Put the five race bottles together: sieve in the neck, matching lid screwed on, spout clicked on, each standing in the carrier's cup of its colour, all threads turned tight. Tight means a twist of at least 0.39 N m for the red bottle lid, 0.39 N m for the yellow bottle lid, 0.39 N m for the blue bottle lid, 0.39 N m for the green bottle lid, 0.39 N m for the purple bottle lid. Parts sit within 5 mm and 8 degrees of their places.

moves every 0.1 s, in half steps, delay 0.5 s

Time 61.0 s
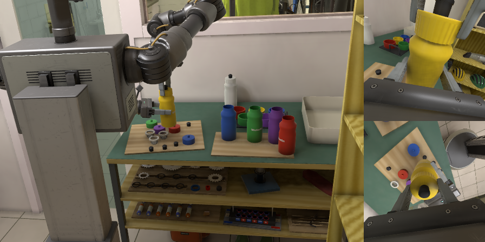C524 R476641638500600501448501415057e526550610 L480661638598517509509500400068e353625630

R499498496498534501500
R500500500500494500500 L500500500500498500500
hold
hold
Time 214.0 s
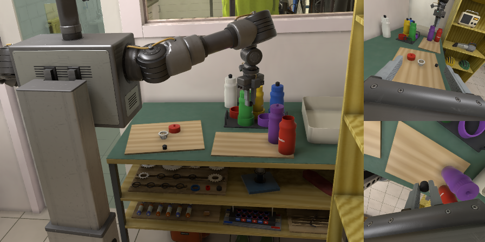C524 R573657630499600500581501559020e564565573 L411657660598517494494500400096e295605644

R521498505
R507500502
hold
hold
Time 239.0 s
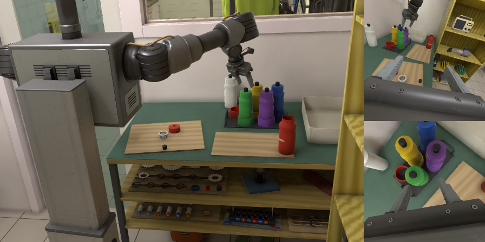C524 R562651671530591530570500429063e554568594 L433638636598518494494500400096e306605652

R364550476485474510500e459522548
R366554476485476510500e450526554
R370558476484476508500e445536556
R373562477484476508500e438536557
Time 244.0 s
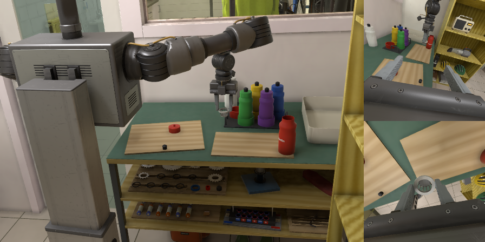C524 R545661626500600500595500470047e565570573 L433638636598518494494500400096e306605652

R635494451499506498500
R625494457499506498500
R609496461499506498500
R581496472
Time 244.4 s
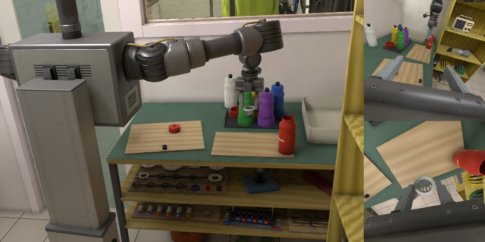C524 R571657616500600500594500466047e569571559 L433638636598518494494500400096e306605652

R554498483
R524498495
hold
hold
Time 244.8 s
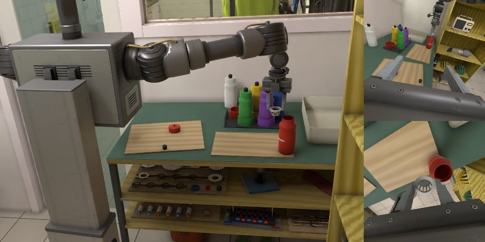C524 R595656607499600500592501462047e570571555 L433638636598518494494500400096e306605652

hold
hold
R501508504
R504520505
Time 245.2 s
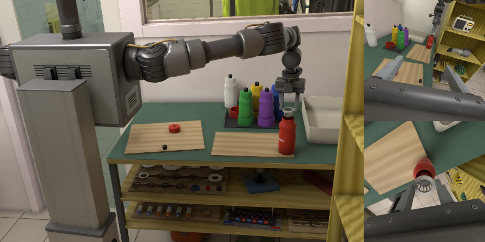C524 R602656605500600500592500461047e570571556 L433638636598518494494500400096e306605652

R501534504
R501540502
R500534500
R500524500
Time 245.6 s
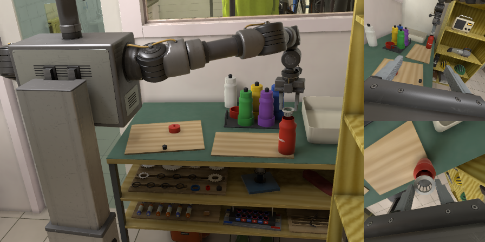C524 R602656605500600500592500461047e570571556 L433638636598518494494500400096e306605652

R499512498
R500504500502500499516
hold
R500502500
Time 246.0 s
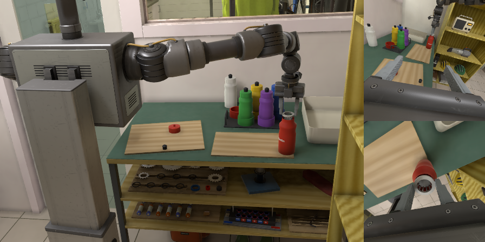C524 R602663606500600500592500462047e570574558 L433638636598518494494500400096e306605652

hold
hold
hold
hold
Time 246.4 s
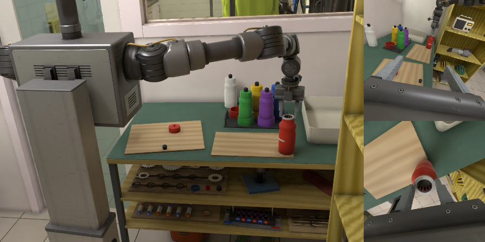C524 R602664606500600500592500461051e570575558 L433638636598518494494500400096e306605652

R498484501
R493472503500498500500
R470464516500486500500
R441466530498474501511
R408476551500460500500e495476515
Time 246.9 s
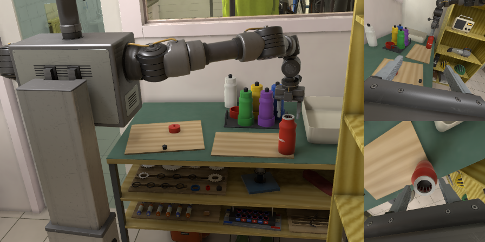C524 R602665606500600500592500461063e570575558 L433638636598518494494500400096e306605652

R387490562500450500500
R376500566500444500500
R374504567498442501500
R377508565498444501500
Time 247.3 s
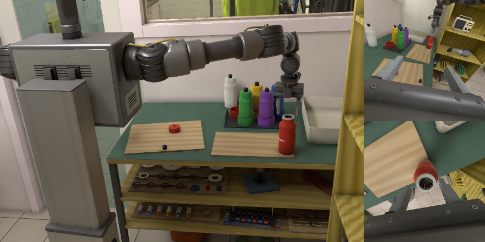C524 R599660607500600500594500466063e570572557 L433638636598518494494500400096e306605652

R376512568501444502500
R376520566501444502500e468490582
R376524566501444502500e462494588
R377528565499444503500
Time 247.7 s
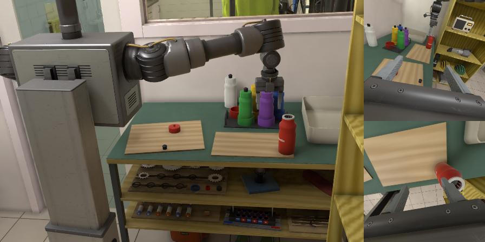C524 R578658619501600500600499499074e568569564 L433638636598518494494500400096e306605652

R377532565501444502500
R381536564501446502500
R381536564500446500500
R381540564500446500500
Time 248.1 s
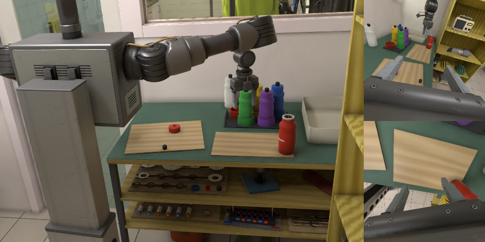C524 R555661632501600500594499535074e562568579 L433638636598518494494500400096e306605652

R380546562500446500500
R384552561501448502500e410526587
R385554563501448502500
R387556562501448502500
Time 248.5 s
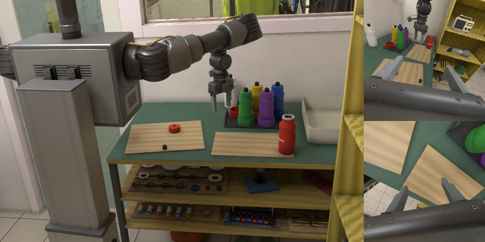C524 R531667645500600500574500567074e552570598 L433638636598518494494500400096e306605652

R387558562502448499500
R397554556502454499500
R409546549502460499500
R434532535501470502500
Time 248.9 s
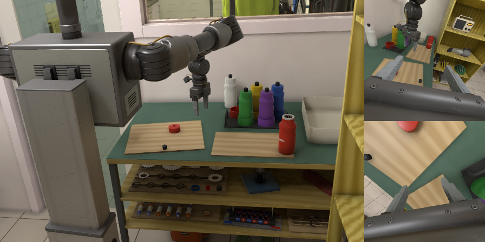C524 R509676657500600499546501589074e534575615 L433638636598518494494500400096e306605652

R459522521501480502500
R483510511
hold
hold
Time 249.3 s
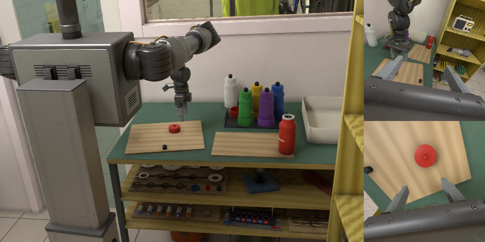C524 R488687668500600499515501599074e514583627 L433638636598518494494500400096e306605652

hold
hold
R499512498502498499500
R499528498
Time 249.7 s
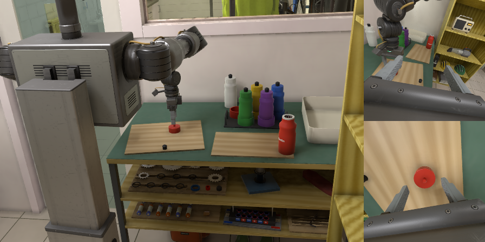C524 R481691673500600499503501600074e507586630 L433638636598518494494500400096e306605652

R500548496
R502556499
R500550500
R500536500499500498460
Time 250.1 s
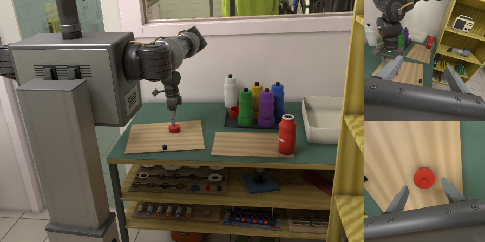C524 R481691673500600500503500600074e508586630 L433638636598518494494500400096e306605652

R500520500500500500460
R500510500500500500460
R502502499502500499460
R502502499502500499490
